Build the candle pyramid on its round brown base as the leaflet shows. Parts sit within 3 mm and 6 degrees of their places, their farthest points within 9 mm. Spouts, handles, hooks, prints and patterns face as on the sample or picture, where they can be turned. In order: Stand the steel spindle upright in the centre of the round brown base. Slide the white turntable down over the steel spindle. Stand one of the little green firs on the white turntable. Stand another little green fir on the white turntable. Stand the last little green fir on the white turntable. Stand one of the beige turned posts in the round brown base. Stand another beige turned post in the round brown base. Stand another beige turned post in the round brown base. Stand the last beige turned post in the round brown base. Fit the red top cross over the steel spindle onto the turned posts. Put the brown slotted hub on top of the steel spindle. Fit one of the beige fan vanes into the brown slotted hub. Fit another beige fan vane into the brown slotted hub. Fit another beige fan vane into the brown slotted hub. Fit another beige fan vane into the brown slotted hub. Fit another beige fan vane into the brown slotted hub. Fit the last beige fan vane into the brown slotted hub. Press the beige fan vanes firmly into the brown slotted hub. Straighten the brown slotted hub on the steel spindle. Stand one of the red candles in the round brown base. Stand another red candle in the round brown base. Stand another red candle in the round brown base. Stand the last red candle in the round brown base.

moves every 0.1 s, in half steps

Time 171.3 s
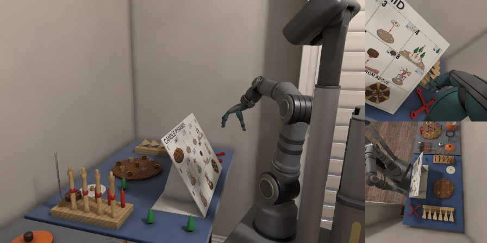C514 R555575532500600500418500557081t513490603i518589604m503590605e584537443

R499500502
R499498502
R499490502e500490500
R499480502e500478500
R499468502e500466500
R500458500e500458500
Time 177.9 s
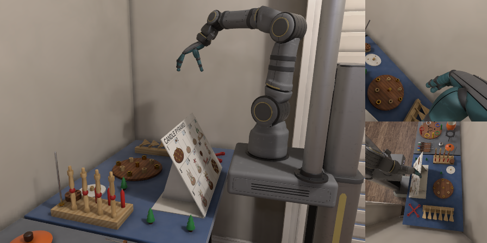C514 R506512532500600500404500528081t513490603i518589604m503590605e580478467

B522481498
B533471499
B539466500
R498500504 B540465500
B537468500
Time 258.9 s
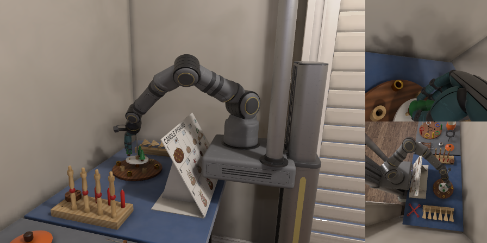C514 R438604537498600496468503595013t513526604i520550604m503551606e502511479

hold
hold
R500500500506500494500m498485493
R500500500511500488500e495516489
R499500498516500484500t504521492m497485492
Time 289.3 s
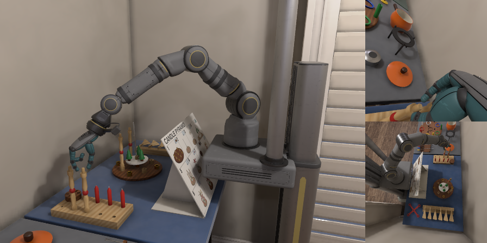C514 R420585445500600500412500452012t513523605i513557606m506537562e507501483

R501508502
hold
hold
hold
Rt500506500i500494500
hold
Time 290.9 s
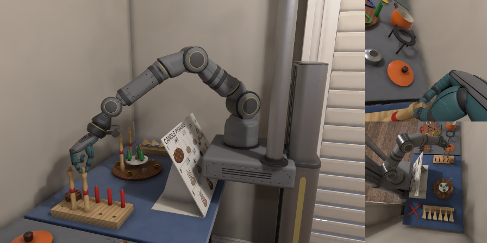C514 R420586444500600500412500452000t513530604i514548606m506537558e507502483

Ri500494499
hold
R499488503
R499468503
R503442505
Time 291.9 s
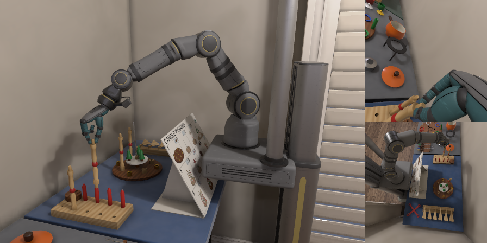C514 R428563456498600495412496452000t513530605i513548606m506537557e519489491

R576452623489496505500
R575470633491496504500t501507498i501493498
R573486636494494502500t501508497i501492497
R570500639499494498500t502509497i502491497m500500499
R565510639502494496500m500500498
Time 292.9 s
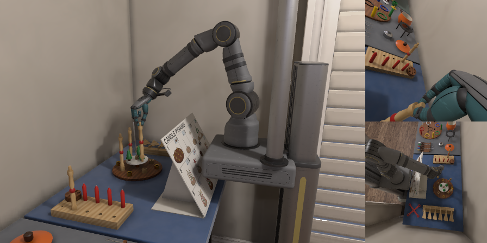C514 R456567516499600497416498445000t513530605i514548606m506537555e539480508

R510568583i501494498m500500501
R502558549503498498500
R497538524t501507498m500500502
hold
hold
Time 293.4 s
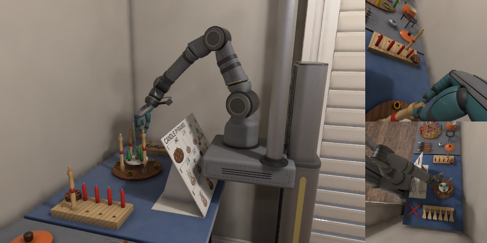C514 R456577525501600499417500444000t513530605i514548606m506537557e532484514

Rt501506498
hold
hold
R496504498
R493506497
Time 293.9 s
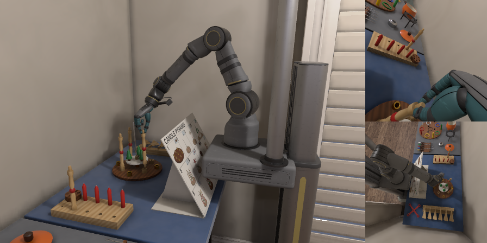C514 R456578524501600499417500444000t513530605i514548606m506537557e532484514

R493510497
R494512499
R497514499
R498512501
R498508501
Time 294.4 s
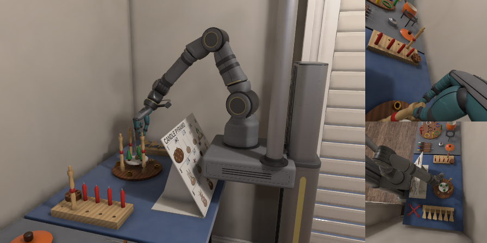C514 R455580524500600499417500445000t513530605i514548606m506537557e530485515

hold
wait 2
R504506502501500502500t501509497i501491497m500500499
R507512503501500504500t501510497i501489497m500500498
R506518501t502511497i502488496
R504524499499500503500m500500498
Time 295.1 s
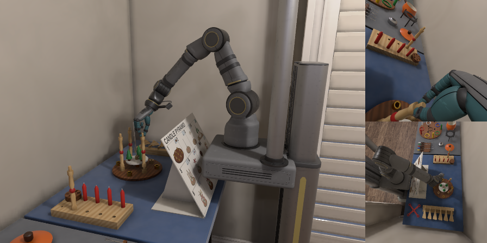C514 R456581524498600499417498445000t513530605i513548606m506537555e530485515

R501528502t501511497m500501498
R501530502
hold
R500518500
hold
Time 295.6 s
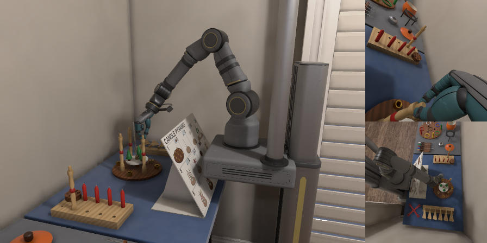C514 R456584524497600499417497445000t513530605i514548606m506538553e529485516

hold
R500508500500500500500t501506498i501494498
R500502500t501500500i500499500
R500500500t500499500i500501500
Rt500498500i500502500
Rt500498500i500502500
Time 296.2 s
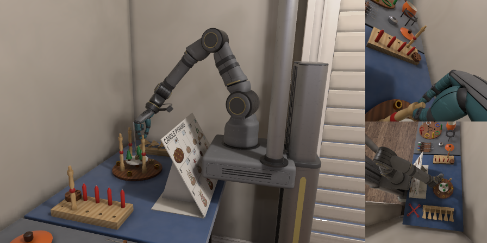C514 R456583524497600499417497445003t513528605i514550606m506538553e530485516

Rt500497500i500503500
Rt500492500i499509499m500500502
Rt500491499i499510498m500499505
Rt500495499i499506499m500499504
Rt500499500i500501500m499499506
R498490501t500502500
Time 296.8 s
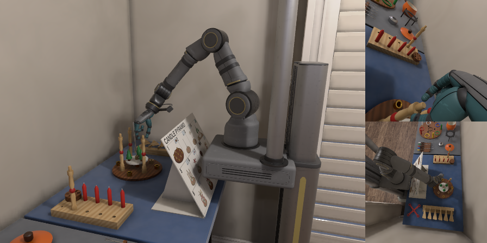C514 R456584524497600499417497445015t513520604i513558605m506537558e530485516

R501472502i500498500m500500504
R497458492501502502500m500500502
R488454475500506500500
R470460448502512499500
R452464422502520499500
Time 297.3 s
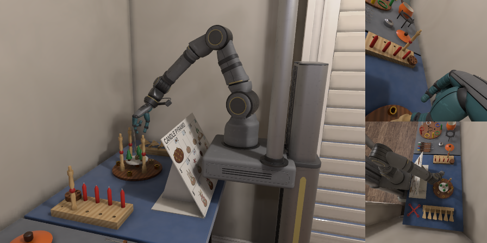C514 R454576520497600500415498448012t513522604i513557605m505536562e533483512

R436468406502526499500
R428474404501528497500
R423482412501530497500
R423488422499530498500
R420492431500532500500
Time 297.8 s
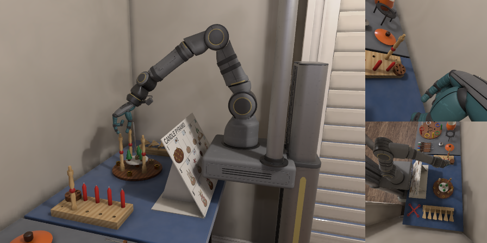C514 R438571500500600502406500467012t513522604i513557605m505536562e529483504

R415496439500534500500
R411500437500536500500
R411502430500538500500
R417502414498540501500
R428500397498540501500
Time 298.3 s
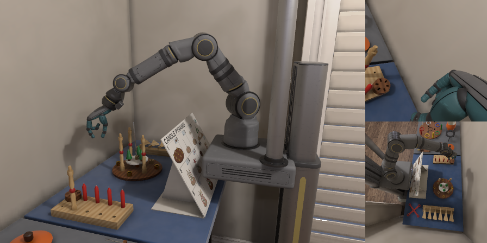C514 R418570484501600501400501494012t513522604i513557605m505536562e516492488

R444500381499540503500
R457504369499540503500
R470514370499536503500
R478528382499530503500
R487536412499522503500
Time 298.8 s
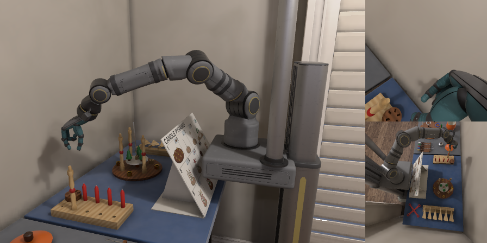C514 R409573455500600501403500523012t513522604i513557605m505536562e510509466

R492536450498514501500
R498528479
hold
R500504500
hold
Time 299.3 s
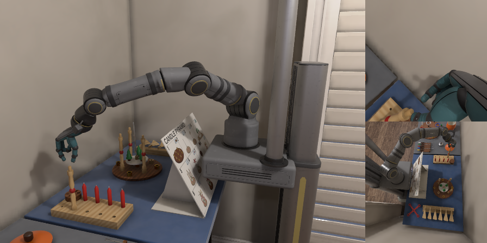C514 R408578448500600500404500529012t513522604i513557605m505536562e508516462

hold
hold
R502518503
R504534502
R504542502
R503534501
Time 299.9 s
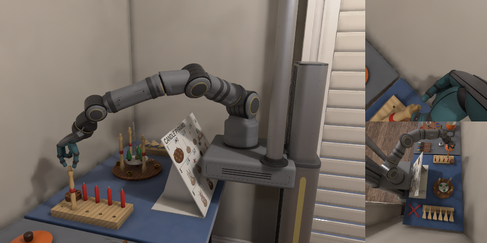C514 R408584448500600500404500529012t513522604i513557605m505536562e508518462

R501520502
hold
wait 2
Rt500502500i500498500
Rt500504500i500496500
hold
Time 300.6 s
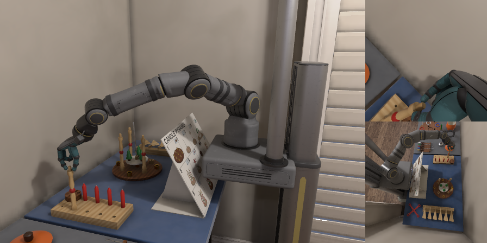C514 R408586448500600500404500529008t513524604i513554605m505536562e508519461

Rt500504500i500496500
Rt500503500i500496500
Rt500503500i500496500
Rt500503500i501496500
Rt500504500i501496500
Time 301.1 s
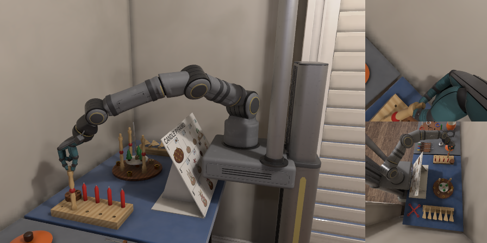C514 R408586448500600500404500529002t513529604i513549605m505536562e508519461

Ri501495500
Rt500502499i500497499
Rt500506498i500494497m500500498
Rm500500497
Rt501508498i501493498
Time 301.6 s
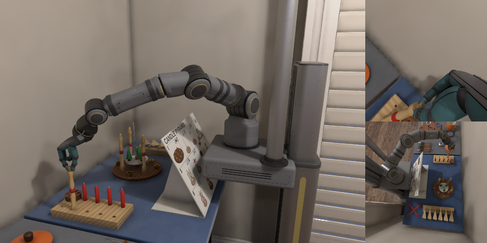C514 R408586448500600500404500529000t513529604i513548605m505536560e508519461

Rm500500497
Rm500500497
hold
hold
R501480502m500500497
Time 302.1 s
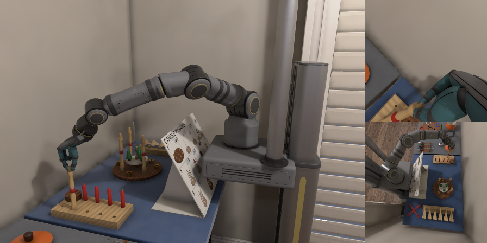C514 R408586448500600500404500529000t513530604i513548605m505537557e508519461

R501458502e509486499
R501432504500498500500
R502416513500494500500
R506402537500488500500
R514398563500484500500
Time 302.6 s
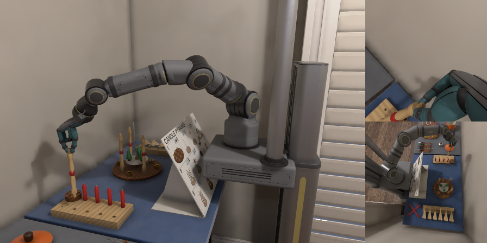C514 R409569452500600500403500524000t513530604i513548605m505537554e510511464

R525412594500480500500
R537430615500476500500
R547450630500472500500
R554460633500470500500
R561470633500470500500
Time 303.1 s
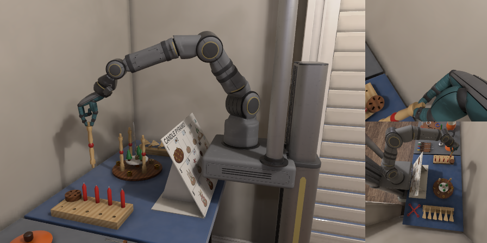C514 R418555478499600500400499504000t513530604i513548605m505537554e520491480

R565476632501470497500
R570482632501470497500
R571486630501470497500
R573490629500472500500
R575494628500474500500
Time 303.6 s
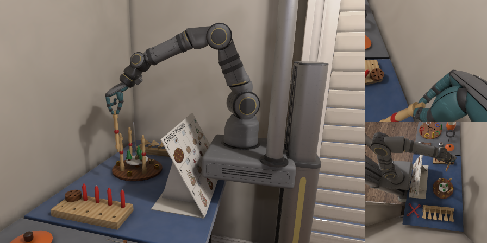C514 R434552508500600500402500481000t513530604i513548605m505537554e531482498

R577500629500476500500
R579508628502478499500
R580520625502484499500
R579532620
R573554612e489508522
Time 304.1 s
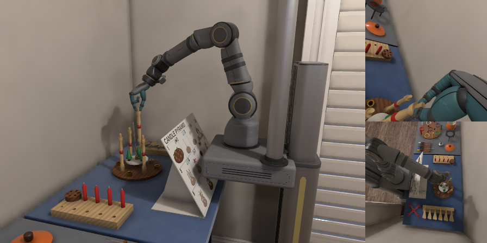C514 R452556536499600500405499469000t513530604i513548605m505537554e537480506

R567574599499498498500
R552592576
R534596554
R519580528
R508556512
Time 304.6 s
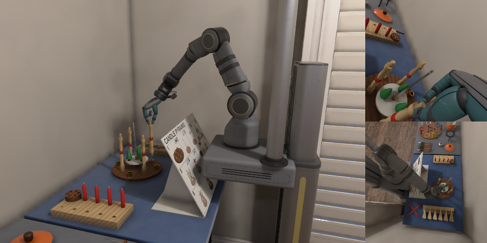C514 R462575550500600499405500469000t513530604i513548605m505537554e530484513

R502528503
hold
hold
hold
R496502501
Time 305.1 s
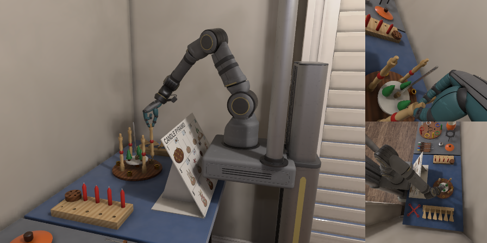C514 R462577550500600500405500469000t513530604i513548605m505537554e528485514

R493506500
R490510500
R493512500
R496514501
R498512501
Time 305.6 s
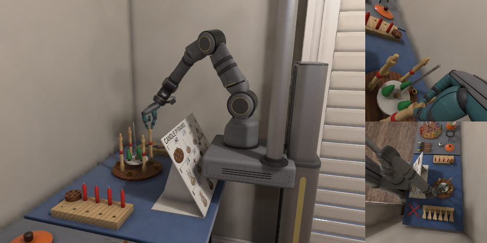C514 R460580550500600500405500469000t513530604i513548605m505537554e526486514

R500508500
hold
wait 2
R504506502499500503500t501509497i501491497m500501499
R507510503499500506500
R507518503t502510497
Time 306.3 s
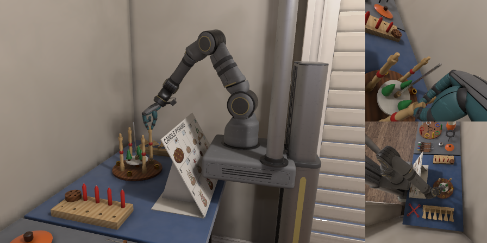C514 R461581550498600500405498469000t513530604i513548605m505537554e526486515

R504524502m500500499
R500528500
R500530500
hold
hold
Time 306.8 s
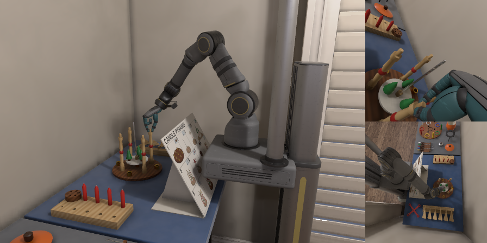C514 R461584550497600499405497469000t513531604i513548605m505537553e525487516

Rt501509497i502490496
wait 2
R500508500t500507498i501492498
R500500500500500500500t500502499i500497499
Rt500499500i500501500
Rt500499500
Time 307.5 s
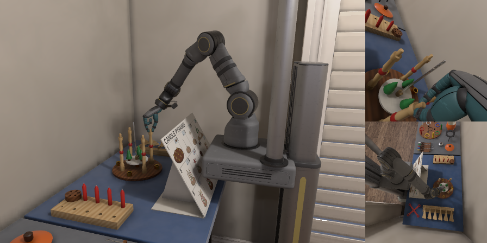C514 R461584550497600500405497469002t513529604i513550605m505537553e526487516

R501500502t500498500i500502500
Rt500498500i499503500
Rt500494500i499507500m500500502
Rt500493500i499507500m500498503
Rt500495500i500504500m500499506
Rm500500504
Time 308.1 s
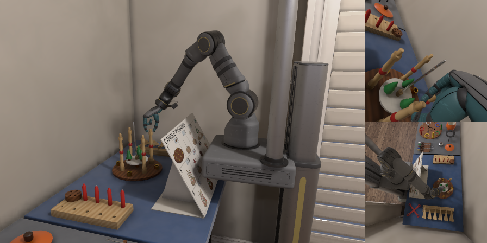C514 R461584550497600500405497469011t513522604i513557605m505536557e526487516

R500494500m500500503
R500488500m500500502
R500488500m500500502
Rm500500502
Rm500500502
Rm500500502
hold
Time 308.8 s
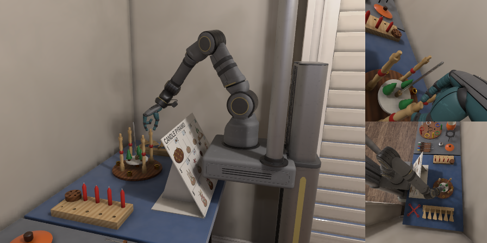C514 R461582550497600500405497469012t513522604i513557605m505536562e526486516

hold
hold
hold
R500502500
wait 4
Rt500496501i500505501m500500504
Rt500487503i500515502m499505520
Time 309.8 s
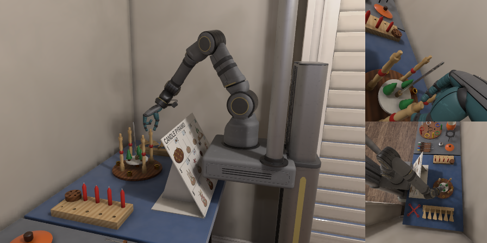C514 R462582550497600500405497469015t513520605i513559606m506536564e526487516

Rt500476501i502524500m498524537
Rt500473498i505524498m497546537
Rt500479497i505518497m499544524
Ri505511498m502533507
Rm503516501
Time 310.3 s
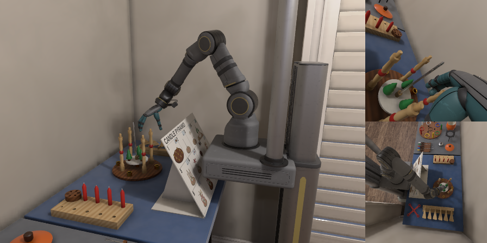C514 R461582550497600500405497469081t512490604i519589604m504585606e526487516

hold
Ri501500500m501503500
R501496502t500507501i501497501m500498499
R514484510t500512501i500492501m500491499
R532468522t500515501i500489501m500488500
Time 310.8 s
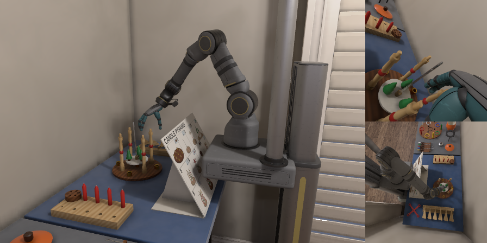C514 R463581551497600500405497469073t513498604i520584605m505584605e527486515

R548436535t500512500i500488500m500487500
R560408546501500497500t500505500i500489500m500489500
R573392554499504496500t500504500i500496500m500495500
R585392561498508494500t500503500m500500501
R598404566497512492500t500507500i500499500m500499500
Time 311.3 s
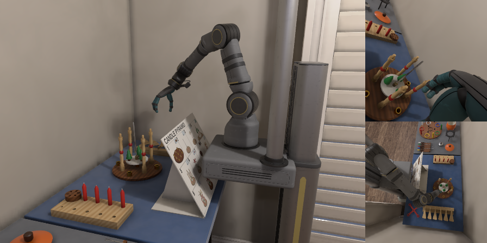C514 R479560562499600499404499472053t513508604i520573605m505573606e539481512

R609420569497516492500t500501500m500498500
R622446570497520492500t500502500i500499500
R629472569497522492500t500498500i500498500
R633504567497524495500
R631532561498524497500
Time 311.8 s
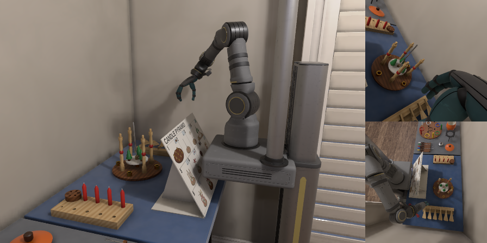C514 R507552577503600497401503488050t513509605i520571605m505571605e547479512

R625562553499526498500
R615586545501526497500
R598608535502526499500
R584622525503526501500e472528562
R568634514504526502500
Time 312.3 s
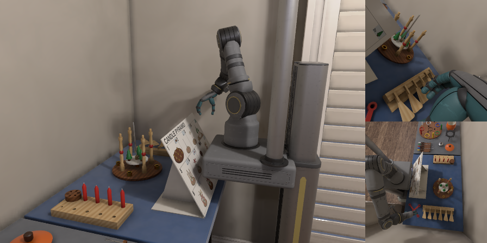C514 R531574586502600497400502508050t513509605i520571605m505571605e544483523

R552642506506524501500
R535648498506522501500
R519648489506520501500
R504640485504518502500
R494624480503514501500
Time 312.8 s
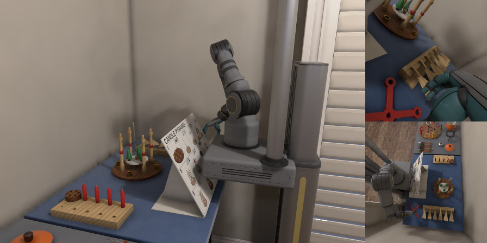C514 R537607585500600500403500524050t513509605i520571605m505571605e540495541

R490594485503510501500
R490562490502506499500e487538531
R495530496
hold
R497502499
